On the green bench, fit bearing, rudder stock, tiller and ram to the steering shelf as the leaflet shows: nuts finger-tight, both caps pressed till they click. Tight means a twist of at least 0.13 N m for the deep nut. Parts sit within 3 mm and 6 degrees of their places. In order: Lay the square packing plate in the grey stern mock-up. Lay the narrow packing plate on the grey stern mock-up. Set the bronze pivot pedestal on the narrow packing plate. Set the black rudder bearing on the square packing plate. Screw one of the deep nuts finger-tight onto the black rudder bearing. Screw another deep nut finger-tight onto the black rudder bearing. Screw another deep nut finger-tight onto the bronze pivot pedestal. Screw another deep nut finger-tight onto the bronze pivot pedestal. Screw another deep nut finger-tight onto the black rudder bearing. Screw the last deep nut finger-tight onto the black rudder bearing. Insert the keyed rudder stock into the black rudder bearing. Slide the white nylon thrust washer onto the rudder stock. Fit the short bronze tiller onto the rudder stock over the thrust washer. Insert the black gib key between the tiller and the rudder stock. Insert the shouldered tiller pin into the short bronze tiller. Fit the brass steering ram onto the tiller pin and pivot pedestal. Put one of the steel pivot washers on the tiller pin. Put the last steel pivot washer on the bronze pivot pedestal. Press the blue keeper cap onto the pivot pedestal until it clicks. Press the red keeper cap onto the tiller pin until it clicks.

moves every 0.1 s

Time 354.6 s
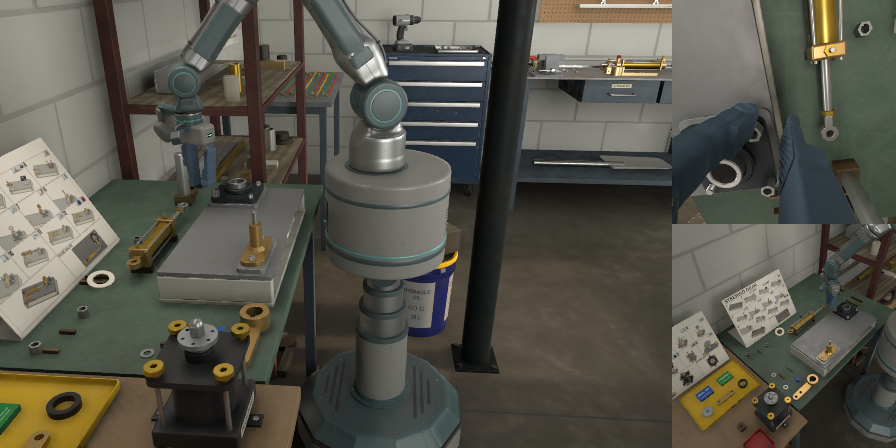C524 R409625583501600500410501543028e475493601

R458499485499458500500
R457499486499458500500
R457500486499458501500
R459502486499458501500
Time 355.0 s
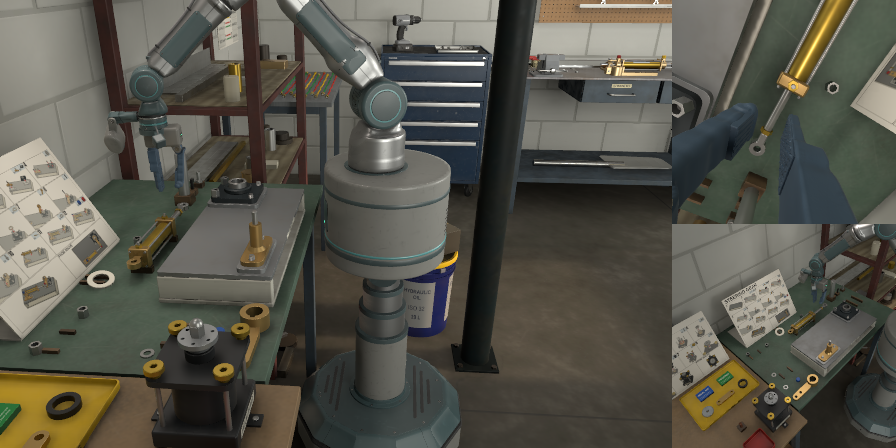C524 R392626577501600500401501489028e463502597

R464506485499458501500
R470512485499458501500
R477520484499458501500
R484526484499458501500
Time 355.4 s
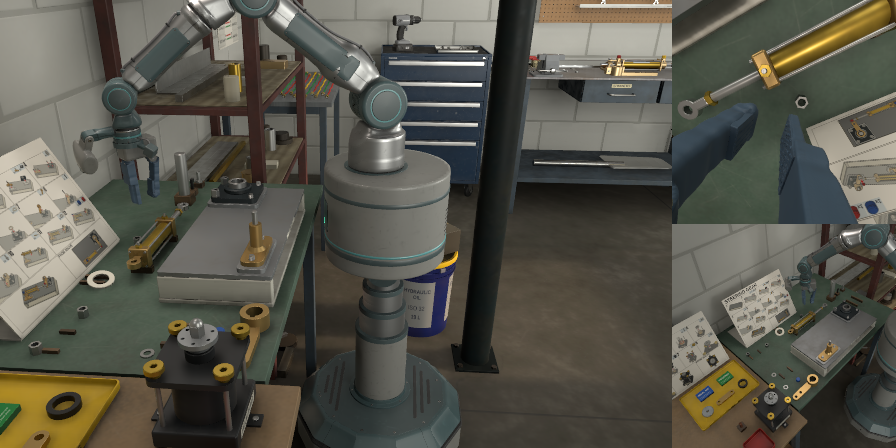C524 R377633569501600501433501426028e453513592

R491532483499458500500
R496534484499460500500
R499530487499468501500
R501521491499478501500
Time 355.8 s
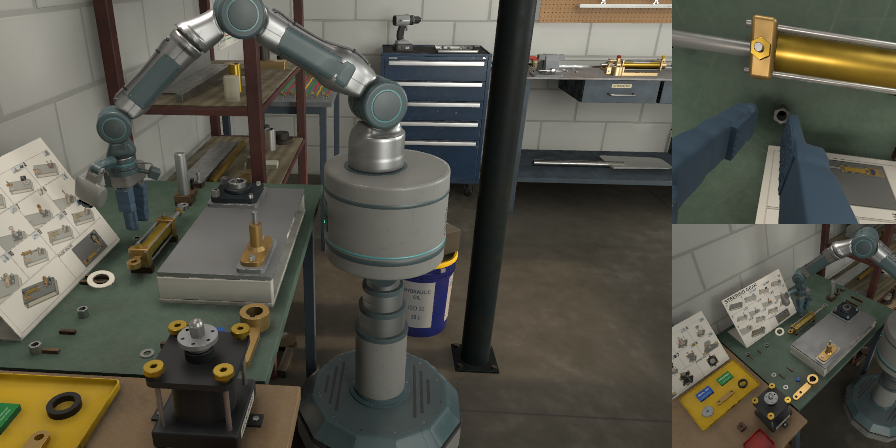C524 R375647562501600501481501402028e447523587

R502510496499488501500
R501502499
hold
hold
hold
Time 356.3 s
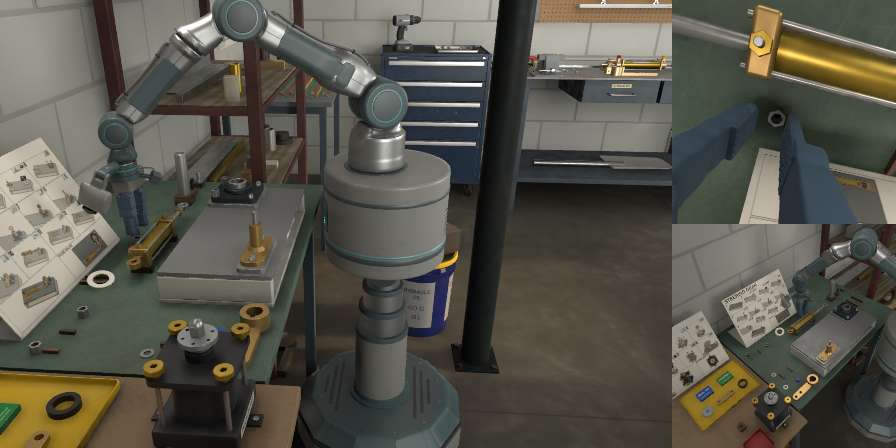C524 R375649561500600501487501401028e446525586

hold
R501498502
hold
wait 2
R501503500
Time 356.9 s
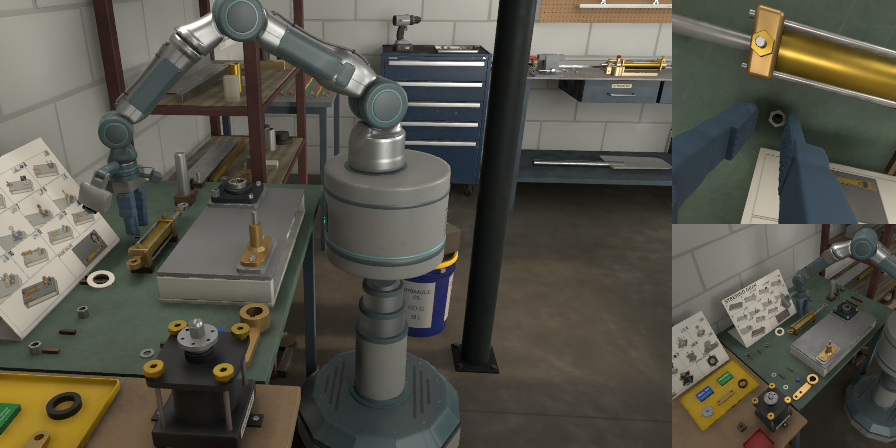C524 R375649562500600500487500401028e446525586

R501508499500499500500
R501508499
R502505500
R502506501
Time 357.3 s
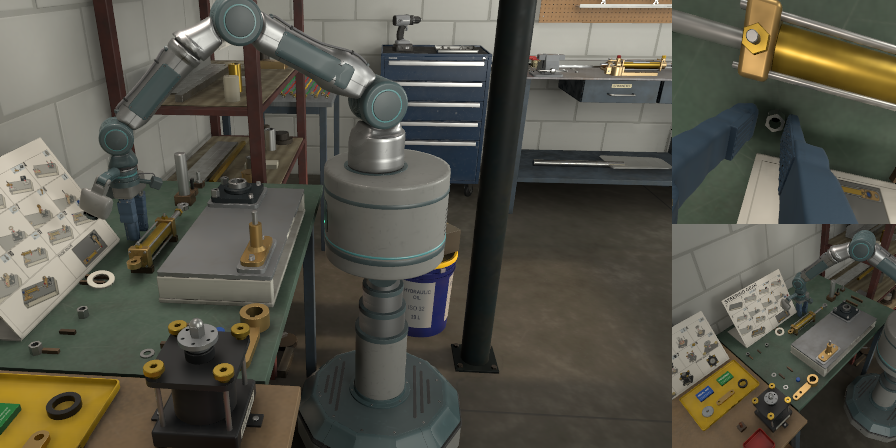C524 R375653561500600501488501401028e445527585

R501509501
R501509501
R501506501
R501504501
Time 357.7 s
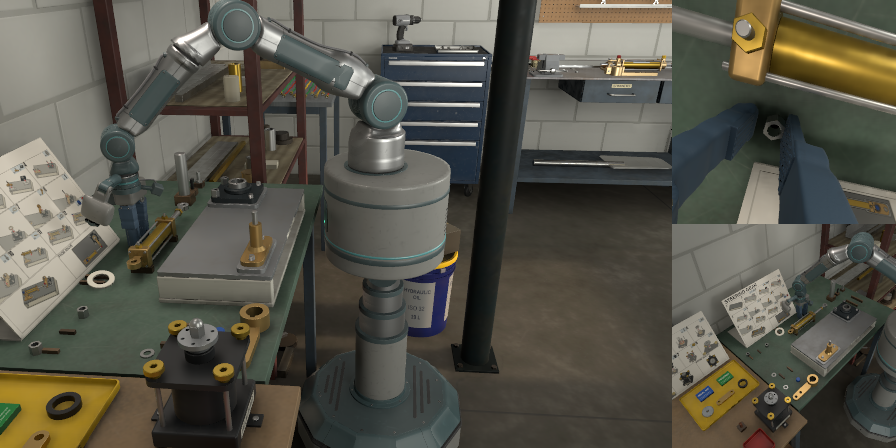C524 R375657561500600501488501401028e443529585

R501503501
hold
R501500501499500500472
hold
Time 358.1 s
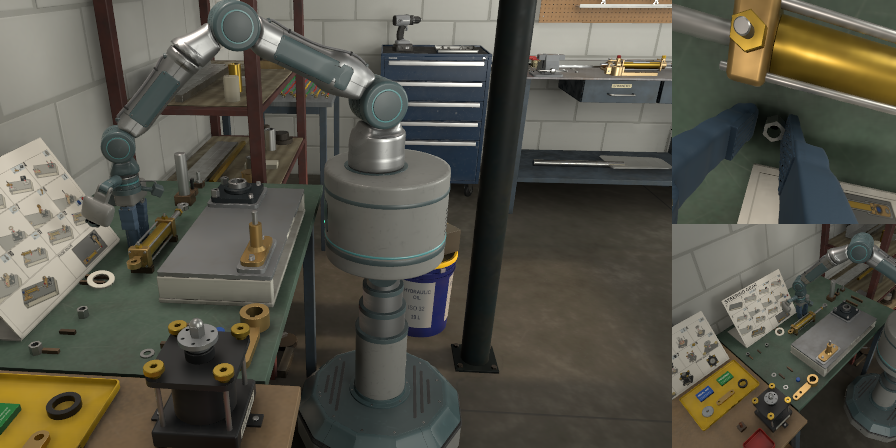C524 R375657561500600500488500401028e443530585

R501501501500500500500
hold
hold
hold
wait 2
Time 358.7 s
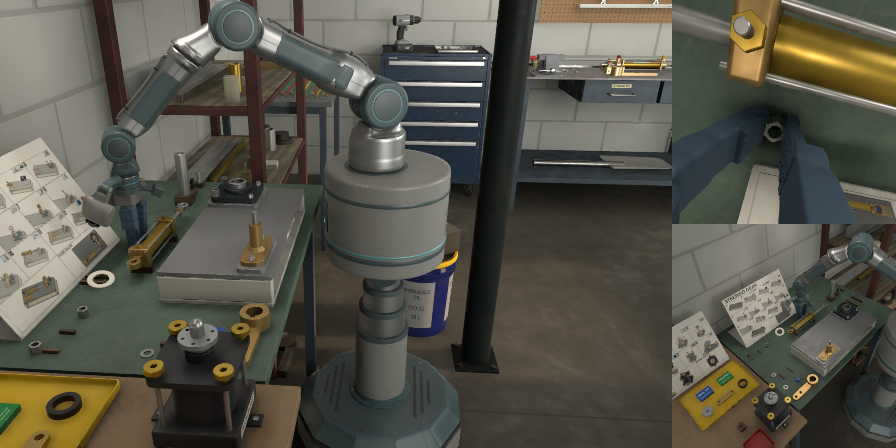C524 R375657561500600500488500401018e443530585

R501493501
R501483499500498500500
R500465493500486500500
R502454485500473500500
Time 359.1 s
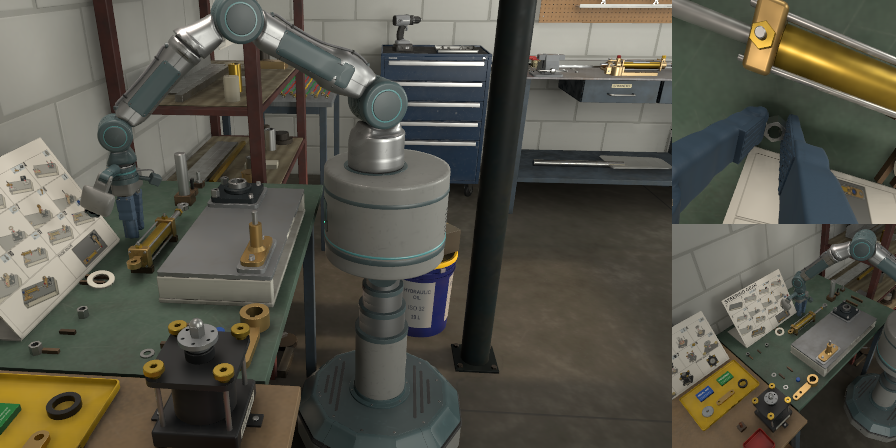C524 R375647559500600500503500400018e446526585

R516458478500463499500
R533471473500458499500
R545483471500456499500
R551490471499456499500
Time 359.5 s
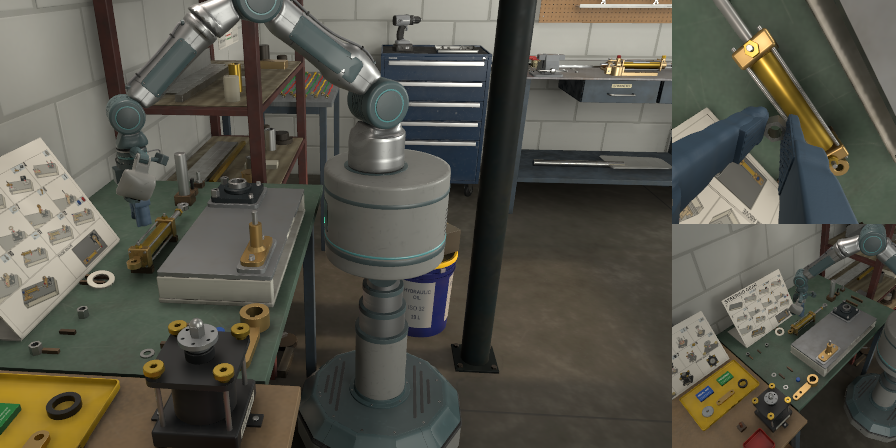C524 R389637547500600501562501421018e456515581

R553494471499456499500
R553495471500456499500
R554495471500457499500
R554494472500458499500
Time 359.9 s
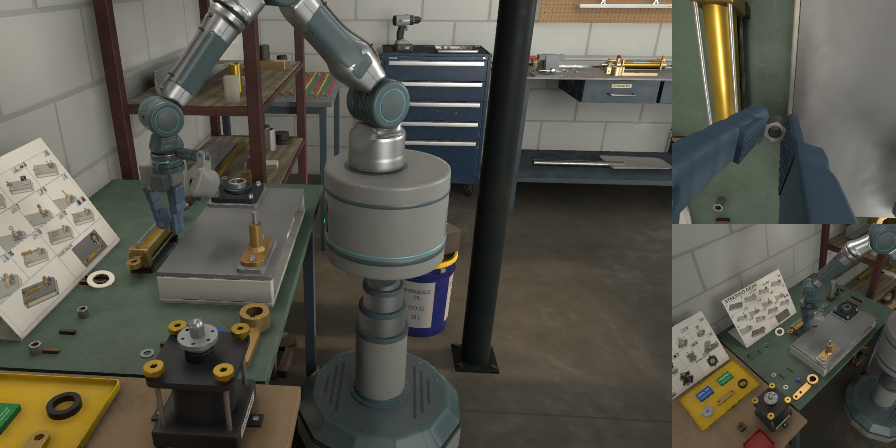C524 R412635534499600501597501476018e469506575

R554493474499461499500
R555493476499465498500
R556492478500469499500
R555492481500473499500
